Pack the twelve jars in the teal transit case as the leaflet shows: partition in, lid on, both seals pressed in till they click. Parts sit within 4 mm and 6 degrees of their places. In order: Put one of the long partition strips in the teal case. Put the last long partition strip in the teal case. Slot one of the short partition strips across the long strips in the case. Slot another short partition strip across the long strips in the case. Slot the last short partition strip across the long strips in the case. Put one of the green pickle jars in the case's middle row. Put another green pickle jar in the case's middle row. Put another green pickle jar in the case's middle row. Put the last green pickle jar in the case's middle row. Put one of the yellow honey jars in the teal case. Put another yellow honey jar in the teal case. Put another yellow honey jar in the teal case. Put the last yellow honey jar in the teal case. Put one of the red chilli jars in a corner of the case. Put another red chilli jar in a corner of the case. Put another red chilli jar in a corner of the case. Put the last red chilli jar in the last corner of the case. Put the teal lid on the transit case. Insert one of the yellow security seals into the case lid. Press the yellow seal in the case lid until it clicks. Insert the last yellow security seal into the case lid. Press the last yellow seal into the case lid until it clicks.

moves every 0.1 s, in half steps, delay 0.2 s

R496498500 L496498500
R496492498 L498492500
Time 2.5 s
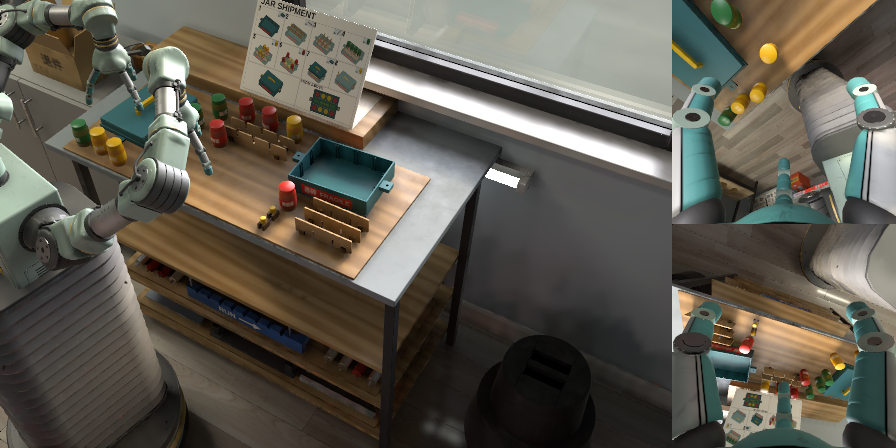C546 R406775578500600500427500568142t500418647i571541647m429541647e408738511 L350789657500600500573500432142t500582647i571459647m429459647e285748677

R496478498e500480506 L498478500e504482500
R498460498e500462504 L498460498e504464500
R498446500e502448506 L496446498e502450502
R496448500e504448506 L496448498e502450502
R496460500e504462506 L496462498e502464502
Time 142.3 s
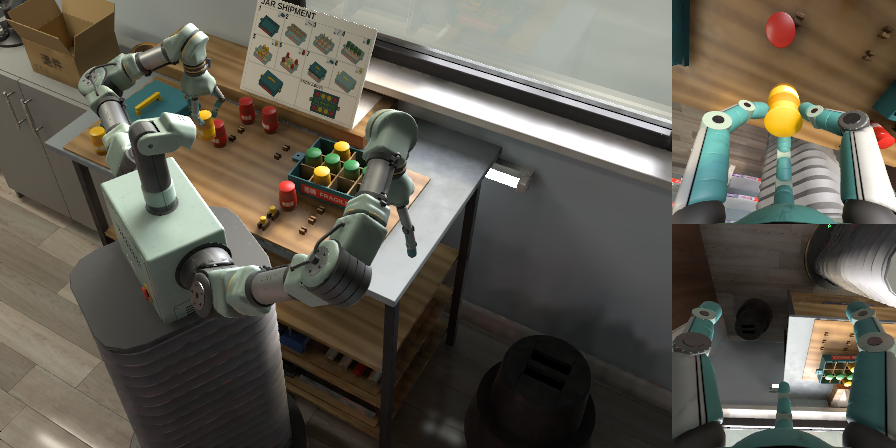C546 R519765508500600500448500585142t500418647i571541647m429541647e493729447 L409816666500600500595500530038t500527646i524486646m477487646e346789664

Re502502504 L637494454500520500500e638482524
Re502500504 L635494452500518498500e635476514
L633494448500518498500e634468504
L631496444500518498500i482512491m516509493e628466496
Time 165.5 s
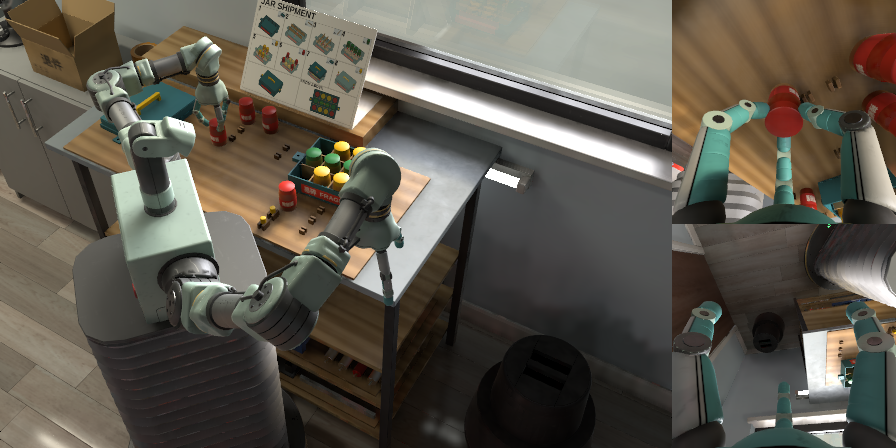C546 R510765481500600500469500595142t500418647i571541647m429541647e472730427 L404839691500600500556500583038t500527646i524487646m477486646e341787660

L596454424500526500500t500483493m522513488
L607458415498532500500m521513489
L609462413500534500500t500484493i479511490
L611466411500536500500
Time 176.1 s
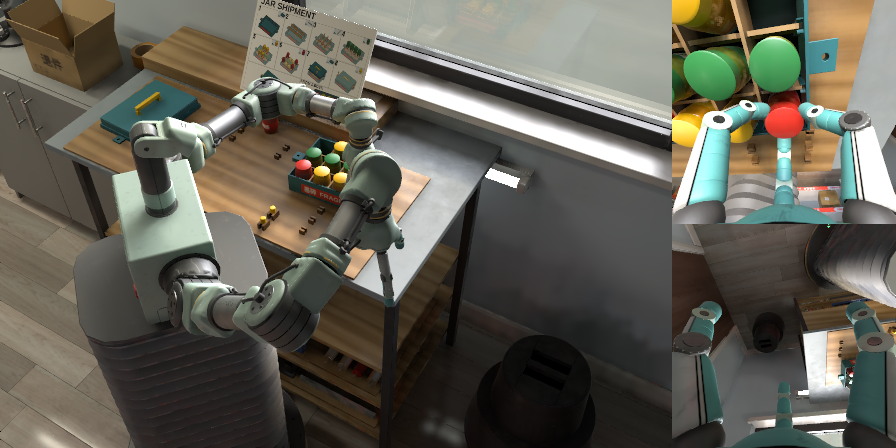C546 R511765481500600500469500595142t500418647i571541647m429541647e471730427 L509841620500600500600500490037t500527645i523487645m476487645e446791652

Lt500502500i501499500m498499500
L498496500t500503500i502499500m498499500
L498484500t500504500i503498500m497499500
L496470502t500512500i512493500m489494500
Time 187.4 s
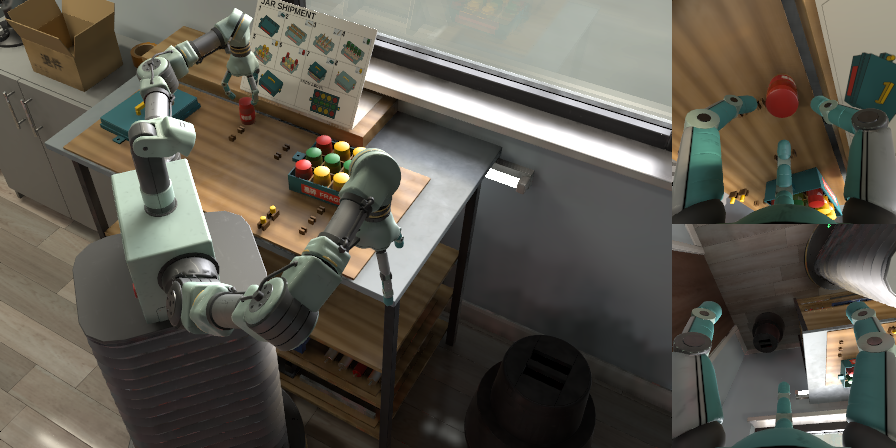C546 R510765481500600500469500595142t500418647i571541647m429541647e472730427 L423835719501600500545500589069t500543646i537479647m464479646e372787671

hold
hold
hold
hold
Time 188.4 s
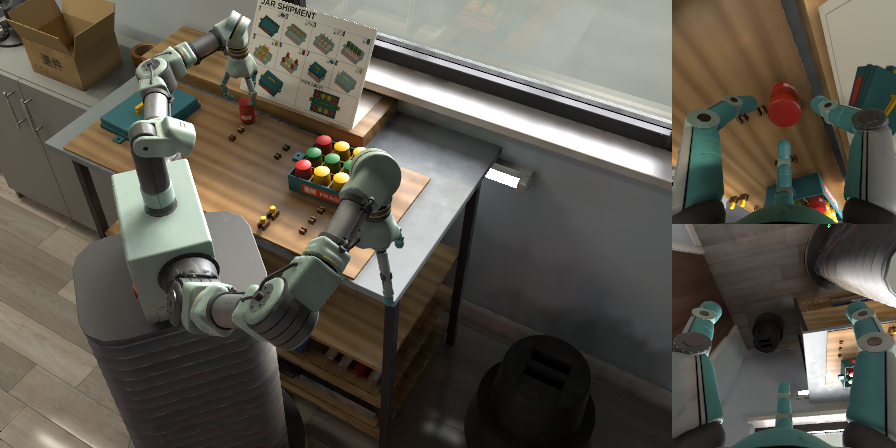C546 R510765481500600500469500595142t500418647i571541647m429541647e472730427 L423837719500600500545500589069t500543646i537479647m464479646e371787671

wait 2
L500516496t500492500i493504500m507504500
L500532496500498502500t500488500i490506500m510506500
L498534496t500488500i490506500m510506500
L498520498t500496500i496502500m503502500
L498506498500500500500t500492498i489506497m510505497
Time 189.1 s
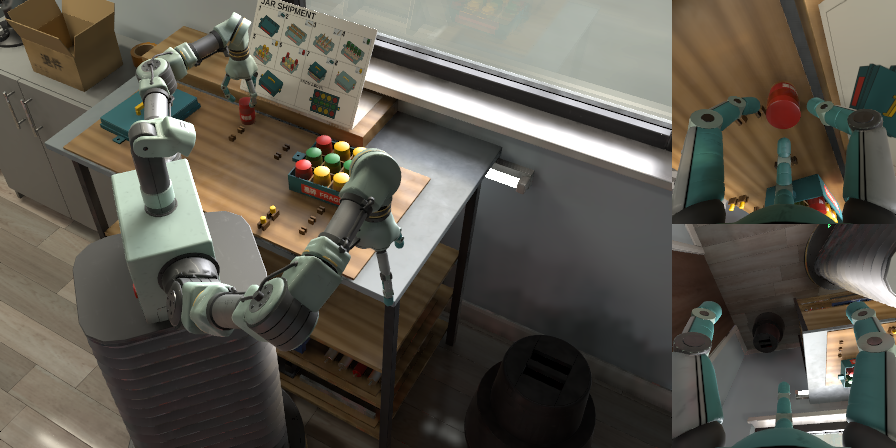C546 R511765481500600500469500595142t500418647i571541647m429541647e472730427 L423840719500600500545500589052t500533646i530483647m471483646e372787671

Lt500497500i497502500m502501500
hold
L500494496t500491497i487507495m512507496
L500482496t500481492i475514487m525514488
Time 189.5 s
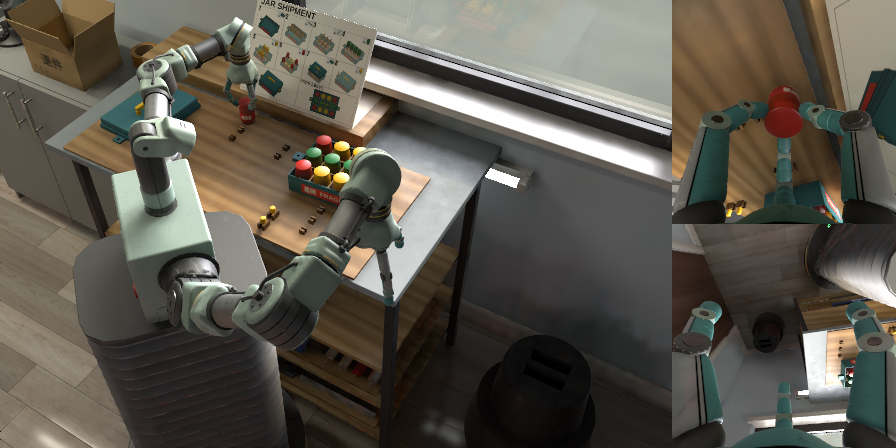C546 R511765481500600500469500595142t500418647i571541647m429541647e472730427 L423842719499600500544500590040t500528646i524486646m475486646e372788671

L502462496t500478490i473516484m527515485
L508428492t500481492i476514487m524513487
L517400483t500483492i478513488m522512488
L540386466t500485493i479512489m520511489
L565392448500498500500t500485494i480511490m519511490
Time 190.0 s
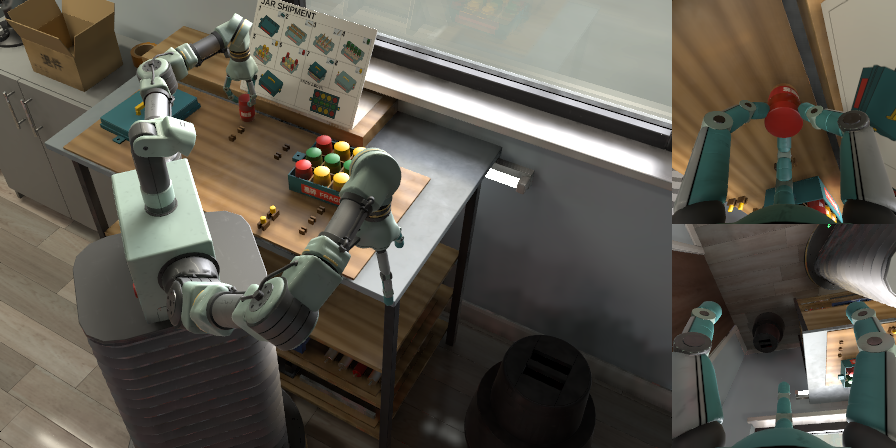C546 R510765481500600500469500595142t500418647i571541647m429541647e472730427 L424835719500600500544500590037t500526646i523487646m477487646e373786671

L588416433500496500500m519510491e562470504
L602442424m520511490e566466504
L607466417500496500500e566466502
L611480415e572474500
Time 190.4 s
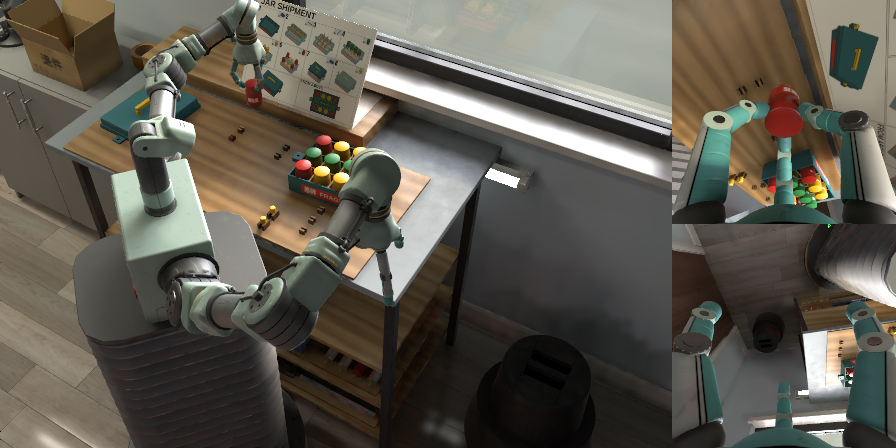C546 R511765481500600500469500595142t500418647i571541647m429541647e472730427 L435819710500600500543500590038t500527646i524487646m477487646e382782672

L611490413500496500500
L613494413
L613494413500496500500
L615496413
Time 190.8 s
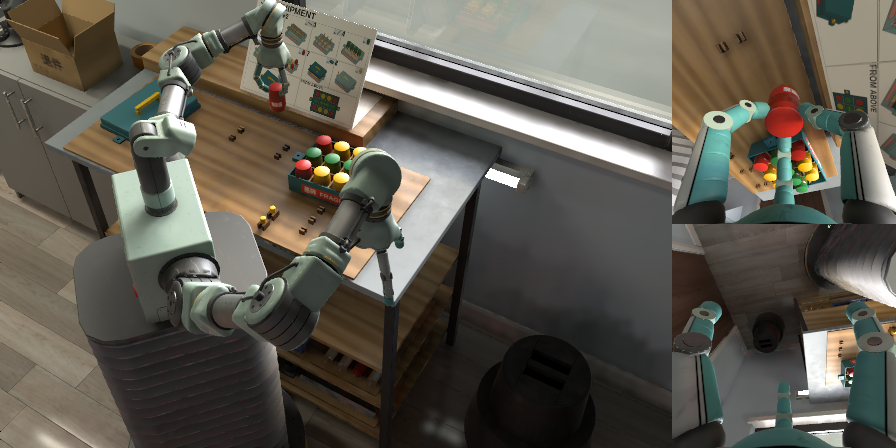C546 R511765481500600500469500595142t500418647i571541647m429541647e472730427 L455816696499600500541500591038t500527646i524487646m477487646e394778672

L615496413500496498500e599484480
L613496411e603490476
L613494413500496498500e604486468
L613494413500496498500e614496461
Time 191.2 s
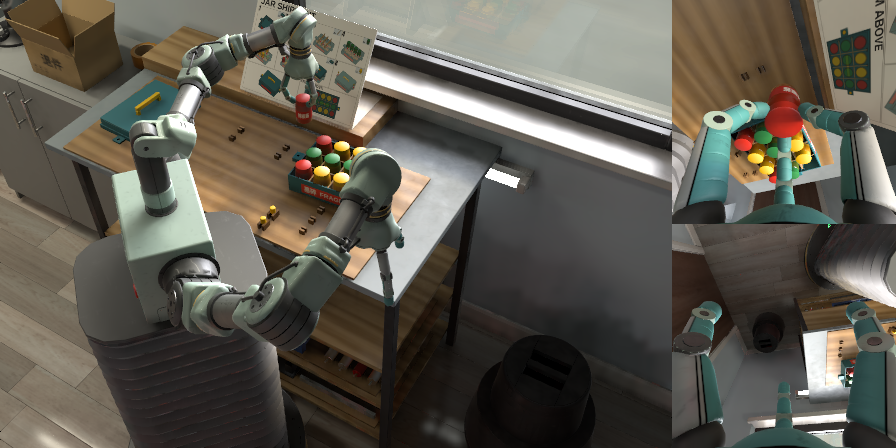C546 R511765481500600500469500595142t500418647i571541647m429541647e471730427 L475816682499600500540500592038t500527646i524487646m477487646e410776669

L613496415500496500500
L613496413500496500500
L613496413
L611498413500496498500
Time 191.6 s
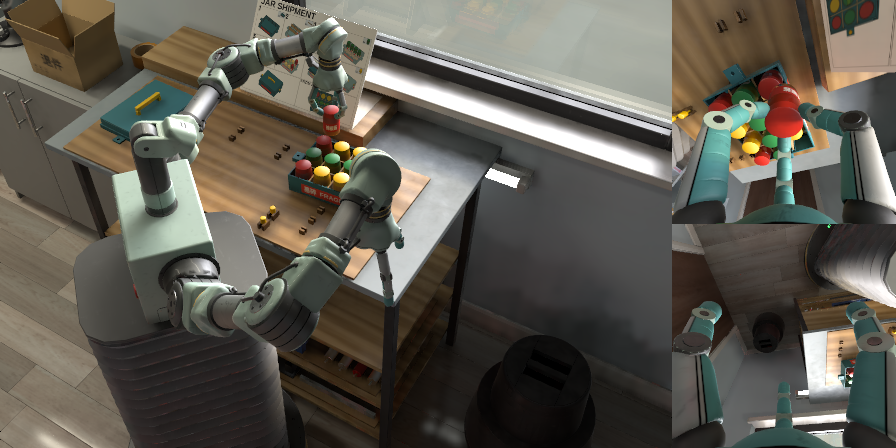C546 R511765481500600500469500595142t500418647i571541647m429541647e471730427 L495816668499600500537500593038t500527646i524487646m477487646e430775662

L607500417
L600504424
L577508441
L550510459
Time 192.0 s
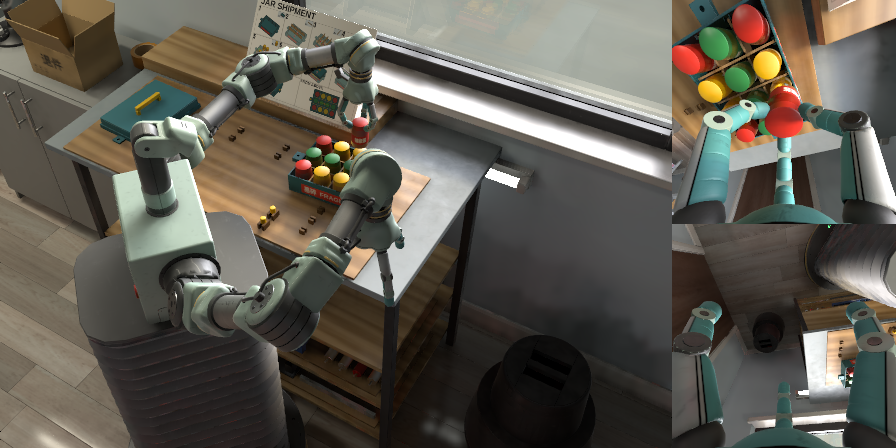C546 R511765481500600500469500595142t500418647i571541647m429541647e471730427 L514816653499600500536500593038t500527646i524487646m477487646e448774649

L523506479
hold
L498496500500498498500
hold
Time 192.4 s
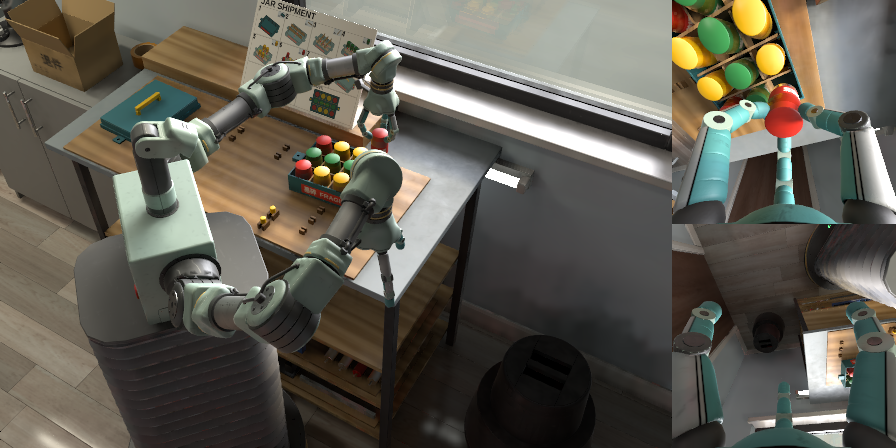C546 R511765480500600500469500595142t500418647i571541647m429541647e471730427 L524818646499600500536500593038t500527646i524487646m477487646e455775643

hold
L496508500
L496522500
L496542500
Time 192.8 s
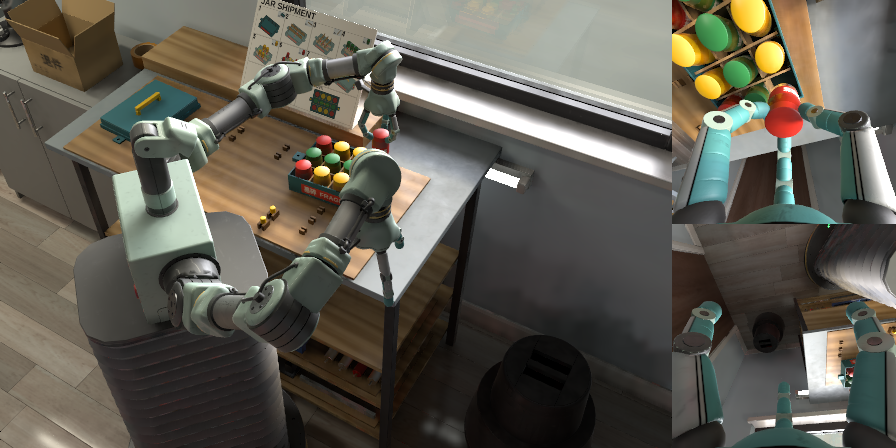C546 R511765481500600500469500595142t500418647i571541647m429541647e471730427 L524818646500600500535500594038t500527646i524487646m477487646e454775643

L496556500
L496570500
L496574500
L496566500
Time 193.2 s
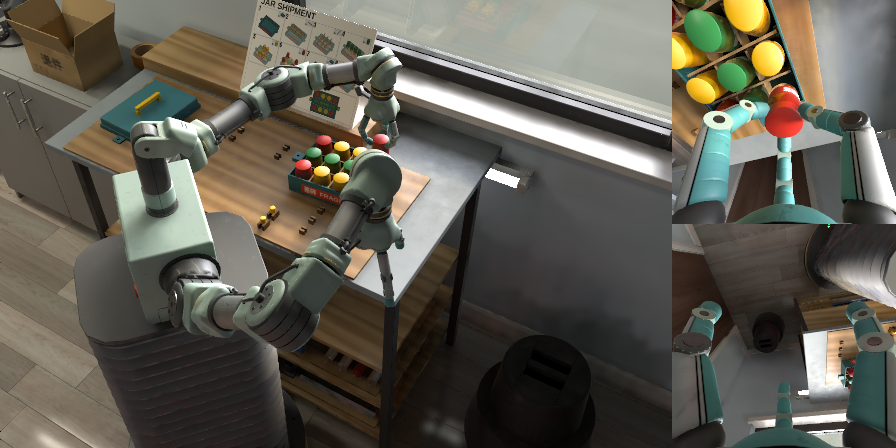C546 R511765481500600500469500595142t500418647i571541647m429541647e471730427 L524826647500600500535500594038t500527646i524487646m477487646e454781645

L496552498
L496538498
L496528498
L496516500
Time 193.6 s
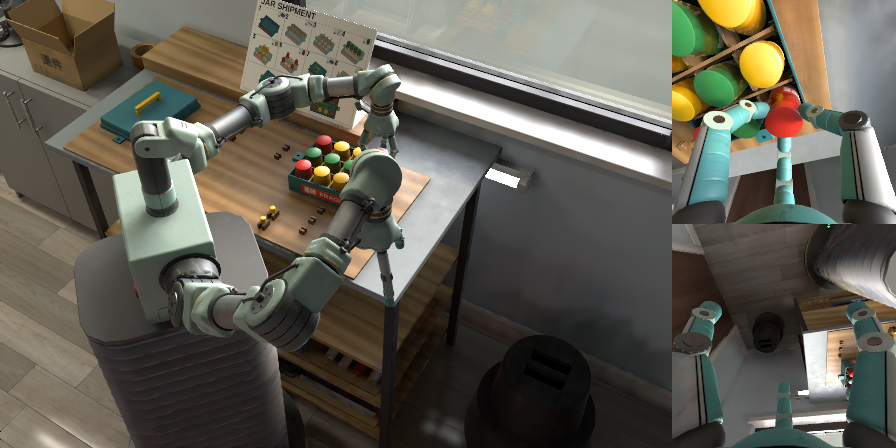C546 R511765481500600500469500595142t500418647i571541647m429541647e471730427 L524838647500600500535500594038t500527646i524487646m477487646e453788646

hold
hold
hold
Lt500492497i489506496m510505496
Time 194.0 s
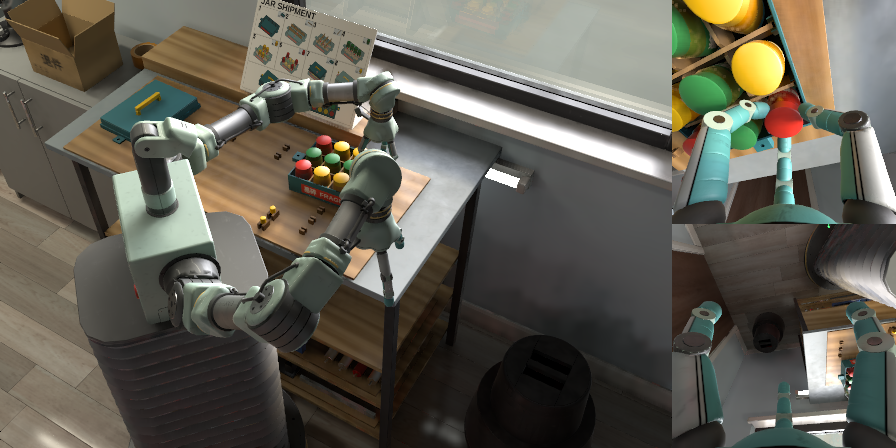C546 R511765481500600500469500595142t500418647i571541647m429541647e471730427 L523841647500600500535500594039t500527646i524486646m476487646e453789646

L498496500t500499500i499500500m501500500
Lt500502500i501499500m499499500
L498494498t500503500i502499500m498499500
L496484498t500504500i503499500m497499500
L492470500t500508500i507496500m493496500
L473458510t500512500i511494500m489494500
L449452521500498500500m491494500
